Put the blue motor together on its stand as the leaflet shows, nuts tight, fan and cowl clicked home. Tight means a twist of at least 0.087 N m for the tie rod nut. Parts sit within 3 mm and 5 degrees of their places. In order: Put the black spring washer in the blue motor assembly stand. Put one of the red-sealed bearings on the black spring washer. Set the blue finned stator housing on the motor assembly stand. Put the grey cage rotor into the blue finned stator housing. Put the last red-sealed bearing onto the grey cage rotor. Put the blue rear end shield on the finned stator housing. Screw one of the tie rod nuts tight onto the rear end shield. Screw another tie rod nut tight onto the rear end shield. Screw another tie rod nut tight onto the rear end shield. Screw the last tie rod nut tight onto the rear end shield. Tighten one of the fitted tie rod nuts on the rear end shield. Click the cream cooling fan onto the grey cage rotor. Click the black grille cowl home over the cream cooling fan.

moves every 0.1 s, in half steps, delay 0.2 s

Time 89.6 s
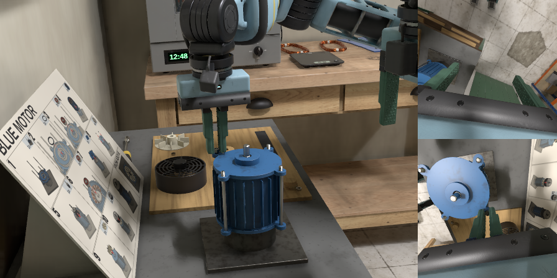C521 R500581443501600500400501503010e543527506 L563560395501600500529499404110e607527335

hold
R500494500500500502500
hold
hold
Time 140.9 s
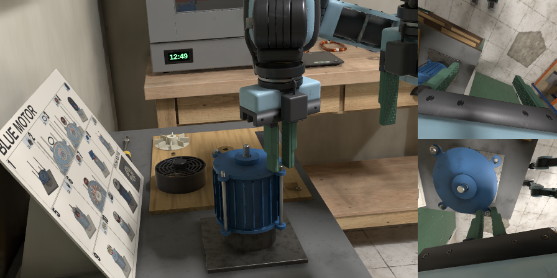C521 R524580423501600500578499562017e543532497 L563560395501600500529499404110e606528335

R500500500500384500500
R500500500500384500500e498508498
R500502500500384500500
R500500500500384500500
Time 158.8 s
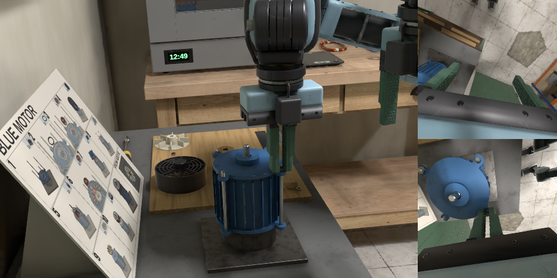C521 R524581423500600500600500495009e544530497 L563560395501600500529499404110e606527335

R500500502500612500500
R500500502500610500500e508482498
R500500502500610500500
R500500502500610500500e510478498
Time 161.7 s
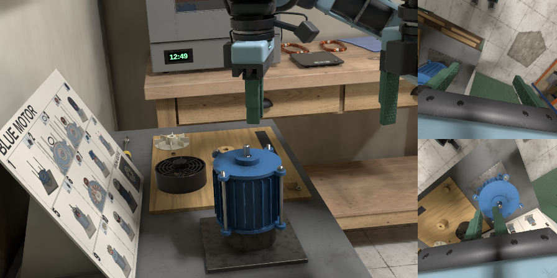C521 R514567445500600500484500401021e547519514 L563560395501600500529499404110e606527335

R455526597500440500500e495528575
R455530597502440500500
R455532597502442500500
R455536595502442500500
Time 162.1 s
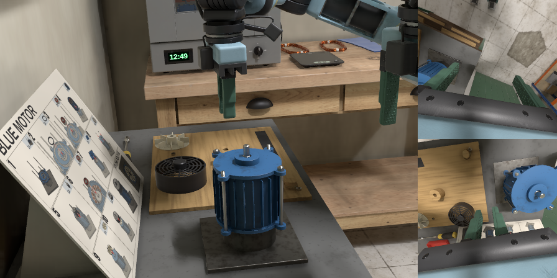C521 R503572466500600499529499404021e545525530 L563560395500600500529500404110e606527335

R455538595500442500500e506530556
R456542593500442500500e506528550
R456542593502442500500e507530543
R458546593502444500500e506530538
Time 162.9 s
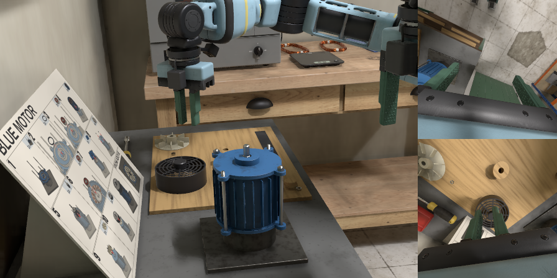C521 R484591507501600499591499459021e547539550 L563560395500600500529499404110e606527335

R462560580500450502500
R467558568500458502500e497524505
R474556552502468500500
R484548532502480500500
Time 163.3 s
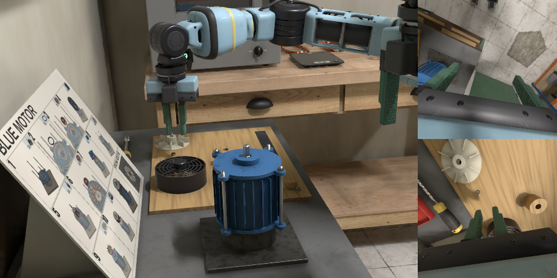C521 R476604524501600499600499494021e547547553 L563560395500600500529499404110e606527335

R493538516500488502500
R497518507
R498506502
R500500500
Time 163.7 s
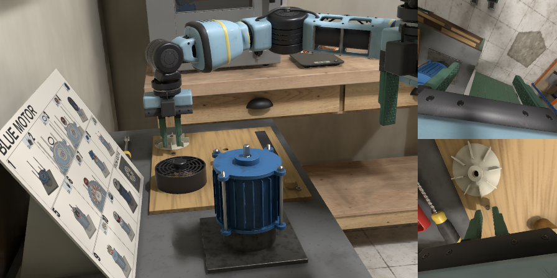C521 R474612528500600500600500505021e546550553 L563560395501600500529499404110e606527335

hold
R500502500
R502512498500506500500
R503524495500510498500
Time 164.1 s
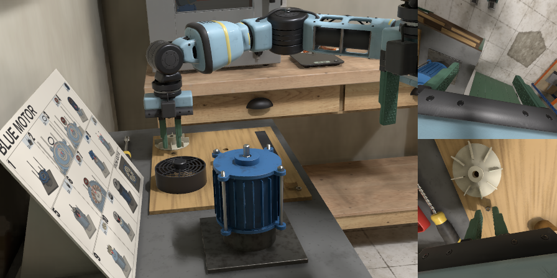C521 R474612528500600500600500505021e546550553 L563560395501600500529499404110e607527335

R502528498500508498500
R500524500
R500512500
hold
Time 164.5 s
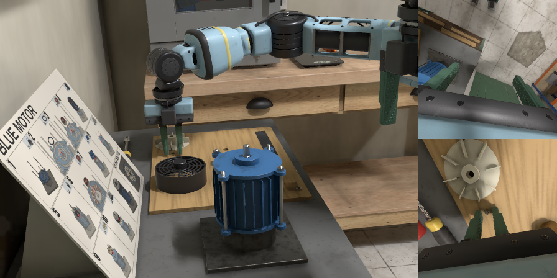C521 R474617528501600500600499499021e546553552 L563560395501600500529499404110e607527335

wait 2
R500500500500500500486
R500498500
hold
R500498500
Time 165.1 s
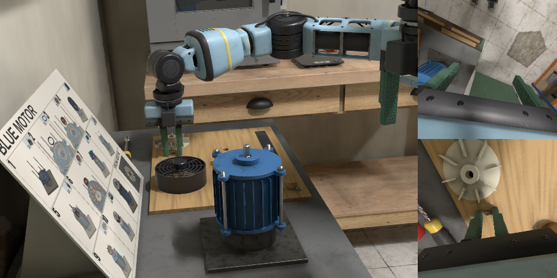C521 R474617528500600499600500499010e546553552 L563560395501600500529499404110e607527335

hold
R500498500500500500497
R500500500
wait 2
R502476498500498500500
R502450491500494500500
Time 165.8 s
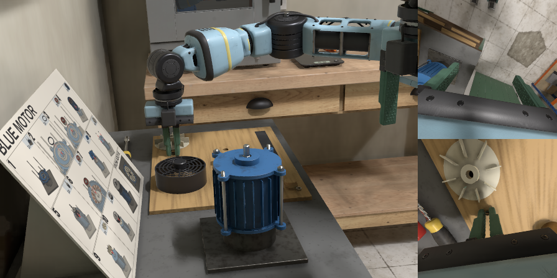C521 R474617528500600499600500499010e546553552 L563560395501600500529499404110e607527335

R507430468500482500500
R516426439500468500500e497460486 Le500502500
R519430418500456500500
R522438410502450500500
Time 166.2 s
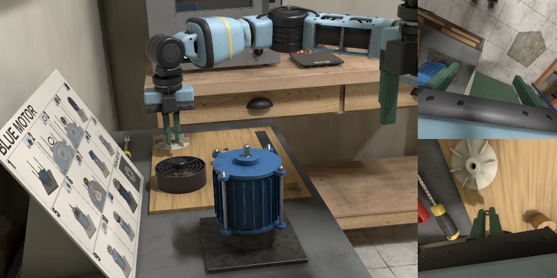C521 R476604521500600499599500513010e546547551 L563560395501600500529499404110e607527335

R523446405500446500500
R524450403500444498500
R526454400500444498500e488474452
R525456398500444500500e489470447
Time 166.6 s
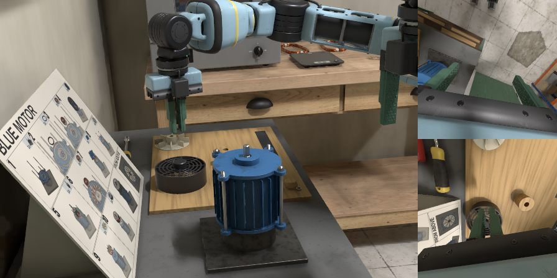C521 R481591501500600500586500550010e544541544 L563560395501600500529499404110e606527335

R525460398500444500500e488476441
R525462398500444498500e491482439
R525464398500442498500e489486431
R525466397500442500500e495482427
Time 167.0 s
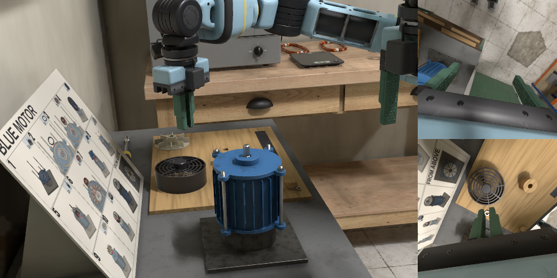C521 R487582479501600500558500582010e542536531 L563560395501600500529499404110e606527335

R527470394498442500500
R529472394498442500500
R527474394500440500500
R527478394500440500500
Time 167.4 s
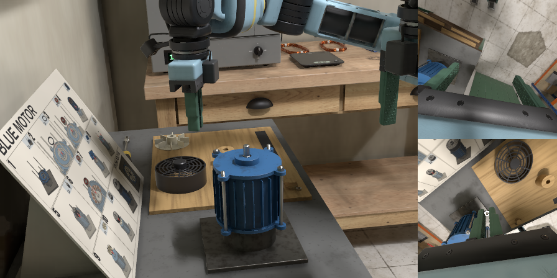C521 R493575456501600500517500599010e541533515 L563560395501600500529499404110e606527335

R527486394500440500500e516494403
R527492396500442500500e524496399
R525500407500448500500e528504410
R521512424498456500500
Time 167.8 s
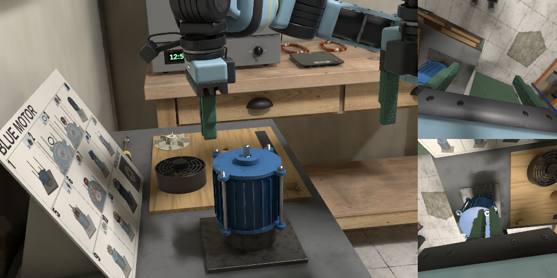C521 R499572434501600500472500596010e544532493 L563560395501600500529499404110e606527335

R512522450498470502500
R504526472500484502500
R502518489500494500500
hold
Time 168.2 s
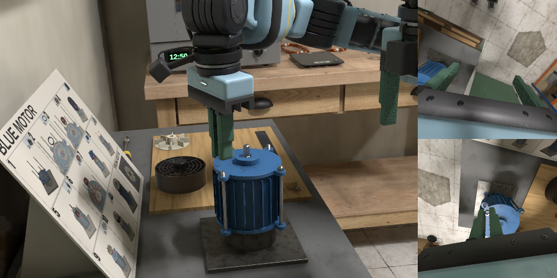C521 R502576422500600500450500587010e548535482 L563560395501600500529499404110e606527335

hold
R498510498
R497518497
R500522498
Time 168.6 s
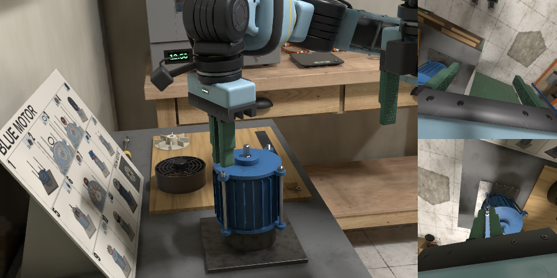C521 R502577421501600500450501586010e548536481 L563560395500600500529499404110e606527335

R500518500
hold
hold
hold
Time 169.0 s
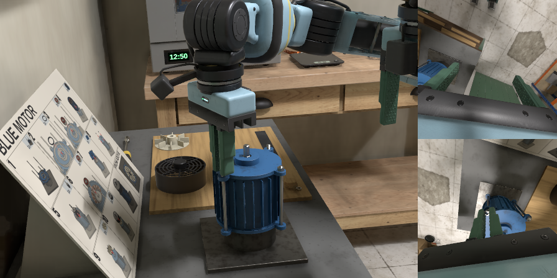C521 R502580421500600499450501586010e547537482 L563560395500600500529499404110e607527335

R500504500
R500498500
hold
hold
R500502500
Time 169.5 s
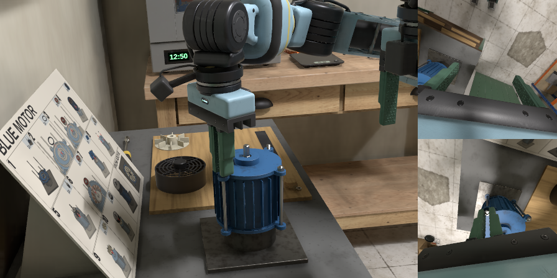C521 R502579421501600500450501586010e547537482 L563560395501600500529499404110e606527335

R500504502
R500508502
R498510500
hold
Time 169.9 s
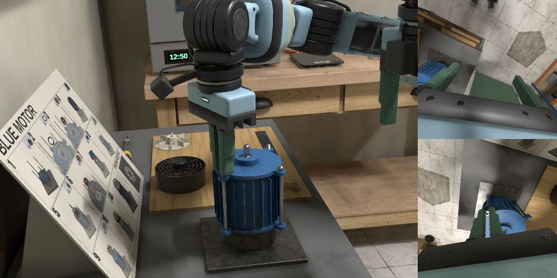C521 R502580421500600500450501586010e547537482 L563560395500600500529499404110e606527335

hold
hold
R500502500500546500500
R500500500500594500500e503492503
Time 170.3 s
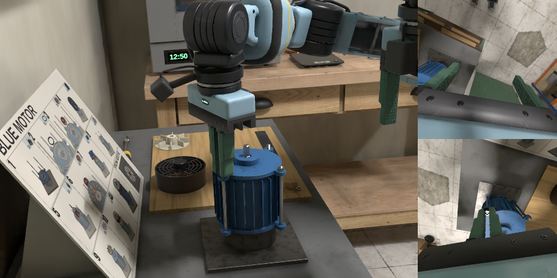C521 R502580421500600500450500587010e547538482 L563560395500600500529499404110e606527335

R500500500500610500500
R500500500500612500500
R500500500500612500500
R500500500500612500500e503494503
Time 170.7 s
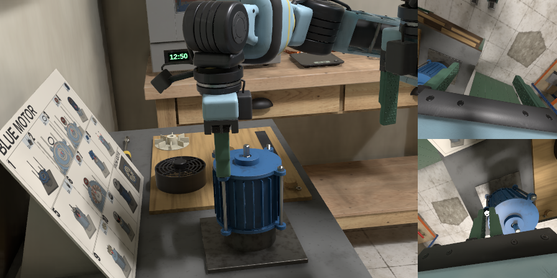C521 R502580421501600500523500597010e547537482 L563560395501600500529499404110e606527335

R500500500500612502500
R500500502500612500500
R500500502500612500500e502494502
R500500502500612500500
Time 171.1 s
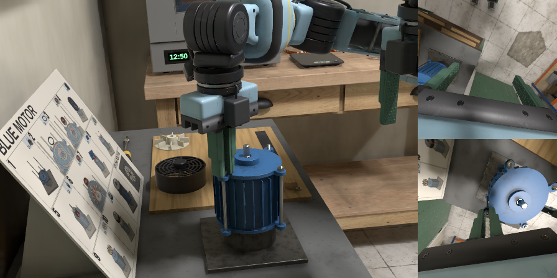C521 R502580421500600500588500548010e547536482 L563560395501600500529499404110e607527335

R500500502500612500500
R500500502500612500500e504490501
R502500502500612500500
R502500502500612500500
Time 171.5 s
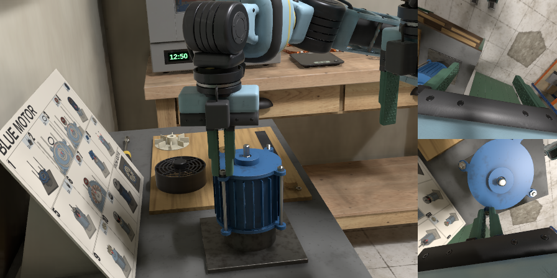C521 R502580421500600500594500467010e548534482 L563560395501600500529499404110e607527335

R502500502500612500500
R502500502500612500500e502494498
R502500502500612500500
R502500502500612500500
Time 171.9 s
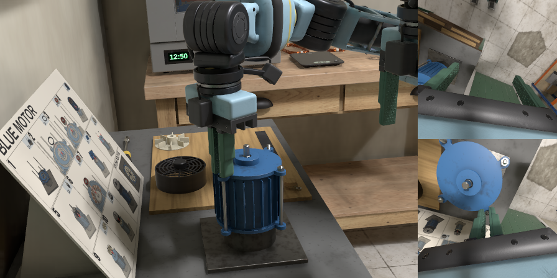C521 R502581421500600500538500408010e548533482 L563560395501600500529499404110e606527335

R502500502498612498500e502490500
R502500502498612498500
R502500500500612500500
R502500500500612500500
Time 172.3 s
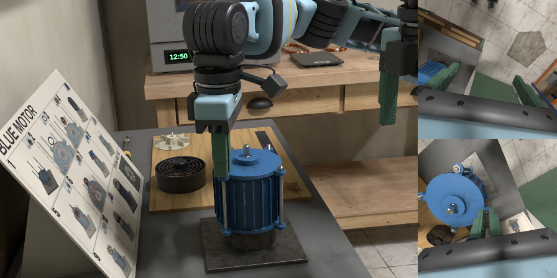C521 R502581421500600499457500410010e549532482 L563560395501600500529499404110e606528335

R502500500500612500500e505490497
R502498500500612500500
R502496500500612500500
R502494500498604500500
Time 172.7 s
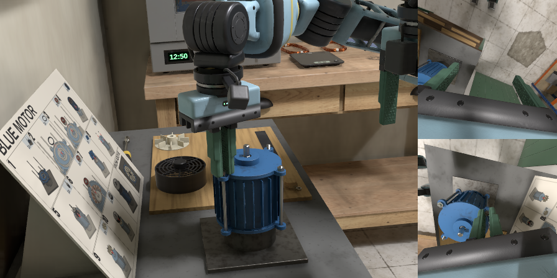C521 R502581421500600500404500472010e549531481 L563560395500600500529499404110e606527335

R502494500498566500500
R500494500500524500500
hold
hold
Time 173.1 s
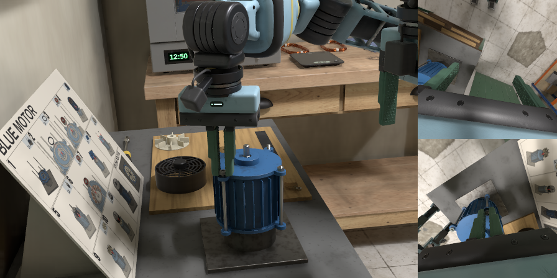C521 R502581421501600500402501522010e549530481 L563560395501600500529499404110e606527335

R500500500
R500500500500500500500
hold
hold
R500500500500500500507
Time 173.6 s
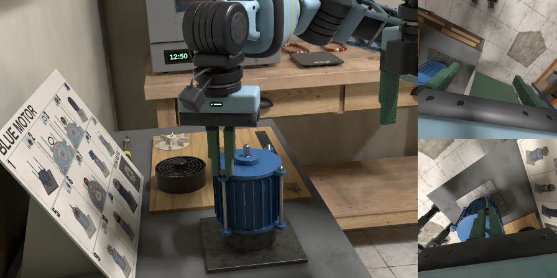C521 R502581421501600500402501522010e550531481 L563560395500600500529499404110e607527335

hold
hold
hold
R500500500500496500500
R500498500500460500500
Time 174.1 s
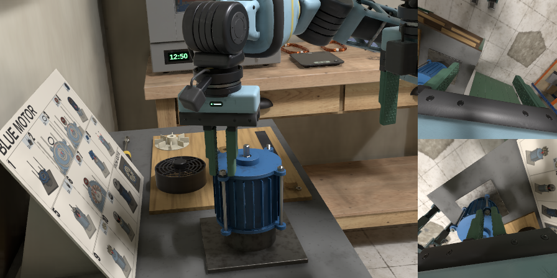C521 R502581421501600500402501522017e550531481 L563560395501600500529499404110e606527335

R502496500500416500500
R502498500500392500500
R500500500500384500500e498502502
R498502500500384500500
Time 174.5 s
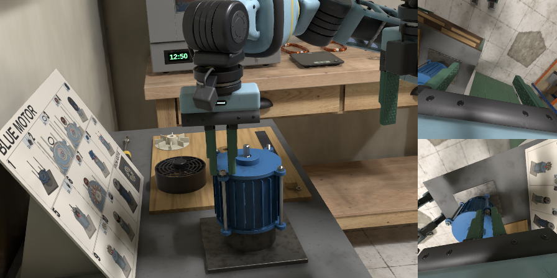C521 R502580421500600500402500481017e549532482 L563560395501600500529499404110e606527335

R500500500500384500500
R500500500502384500500
R500500500502384500500e500506498
R500500500500382500500
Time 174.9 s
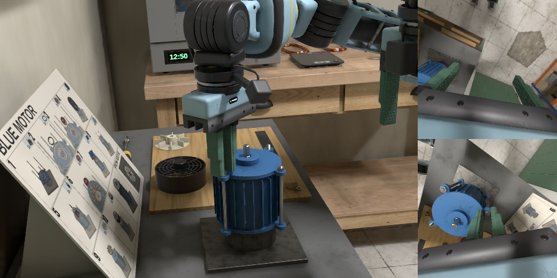C521 R502580421500600499452500412017e548533482 L563560395501600500529499404110e606527335

R500502500500382500500
R500502500502384500500e499506496
R500500500502384500500
R500498500500384500500
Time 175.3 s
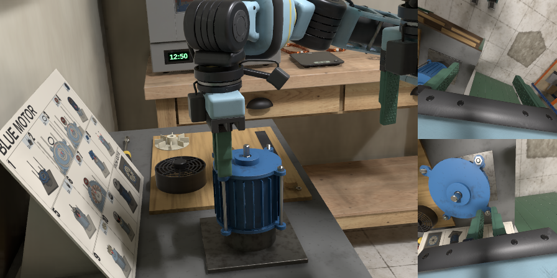C521 R502580421500600499536499407017e548534482 L563560395501600500529499404110e606527335

R500500500500384500500e498502502
R500502500502384500500
R500500500502384500500
R500502500500384500500e498500500
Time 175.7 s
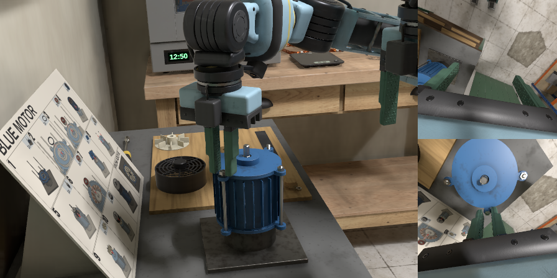C521 R502580421500600500595500468017e547535482 L563560395501600500529499404110e606527335

R500500500500382500500
R500500500500382500500
R500500500500384500500
R500502500502384500500e502500500
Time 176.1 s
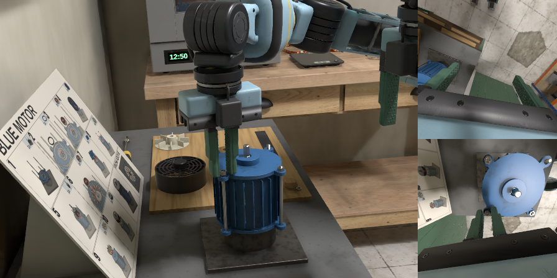C521 R502580421500600500585500552017e547536483 L563560395501600500529499404110e606528335

R500500500502384500500
R502498498500384500500
R500502500500386500500
R498502500500422500500
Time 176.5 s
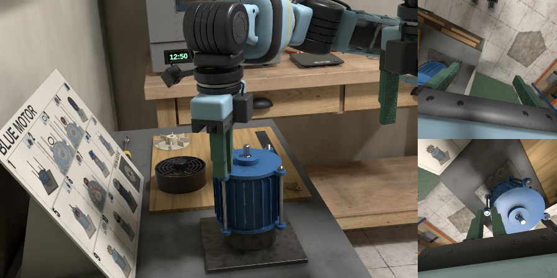C521 R502580421500600500516500599017e547537482 L563560395501600500529499404110e606527335

R500500500500470500500
R502498500500494500500
hold
R500500500
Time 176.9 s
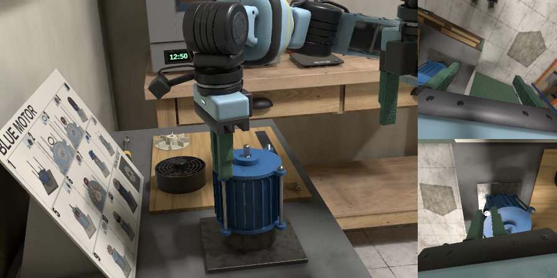C521 R502580421500600500470500595017e547538482 L563560395501600500529499404110e606527335

R498500500500502500491
hold
R500500500500500500500
hold
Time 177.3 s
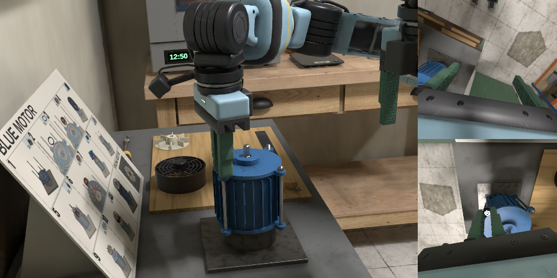C521 R502580421500600500470500596010e547538482 L563560395501600500529499404110e606527335

R500500500500502500500
R500500500500538500497
R500500500500586500500e504490501
R500500500500610500500
R500500500500616500500
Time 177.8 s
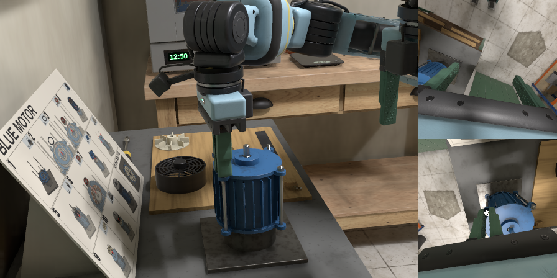C521 R502580421500600500501500600010e547537482 L563560395501600500529499404110e606527335

R500500500500616500500
R500500500500616500500e502496502
R500500502500618500500
R500500502500616500500
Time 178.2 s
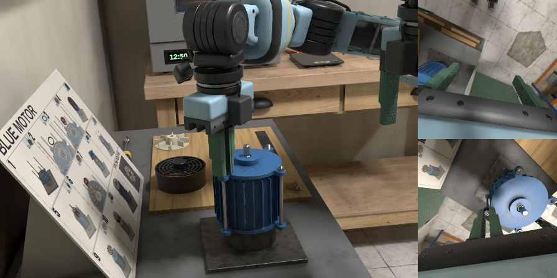C521 R502580421501600500577500564010e547536482 L563560395501600500529499404110e606527335

R500500502500616500500e503492503
R500500502500616500500
R500500502500616500500
R502500502500618500500e500496500
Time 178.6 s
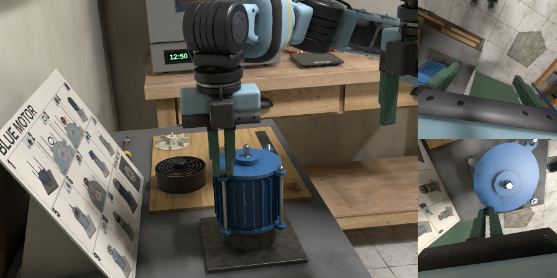C521 R502580421500600500599500483010e547535482 L563560395501600500529499404110e606527335

R502500502500618500500
R502500502500616500500e502492498
R502500502500616500500
R502500502500616500500
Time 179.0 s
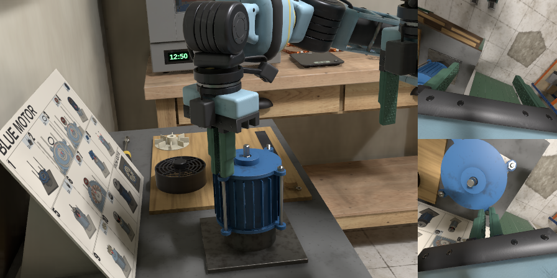C521 R502581421500600500550500413010e548534482 L563560395501600500529499404110e606527335

R502500502500616498500e506490499
R502500500498616498500
R502500500500616500500
R502500500500616500500
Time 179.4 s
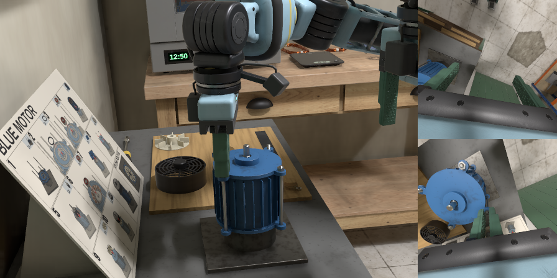C521 R502581421500600500466500406010e548533482 L563560395501600500529499404110e606527335

R502500500500616500500e503492497
R502500500498616500500
R502500500498616500500
R502500500500614500500
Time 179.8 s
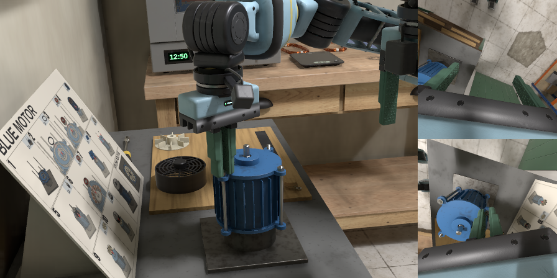C521 R502581421500600500406500466010e549532482 L563560395501600500529499404110e606527335

R502500500500578500500e505490497
R500500500500532500500
hold
hold
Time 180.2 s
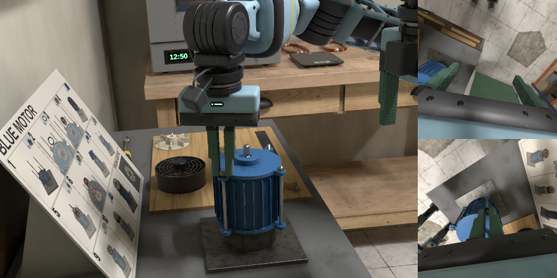C521 R502581421500600500402500522010e549530481 L563560395501600500529499404110e606527335

R500500500500498500507
hold
hold
R500500500
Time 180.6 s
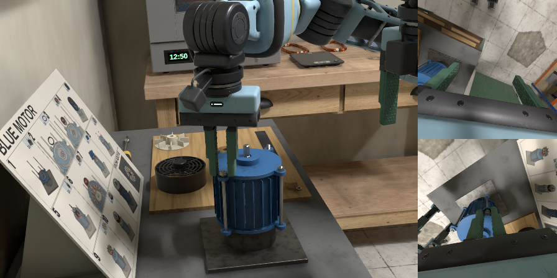C521 R502581421500600500402500521017e549530481 L563560395501600500529499404110e607527335

R500500500500482500500
R500500500500438500500
R500500500500400500500
R500500500500386500500
R500500500502384500500e500506500
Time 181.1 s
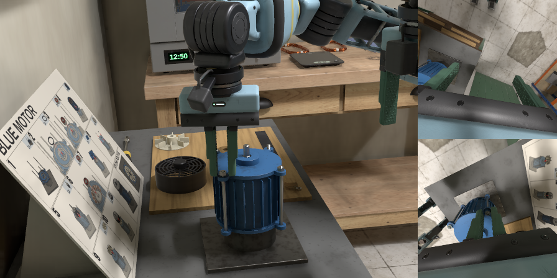C521 R502581421500600500400500491017e549532482 L563560395501600500529499404110e606527335

R500500500502384500500
R500498500500384500500
R500500500500384500500e499500504
R500502500500384500500
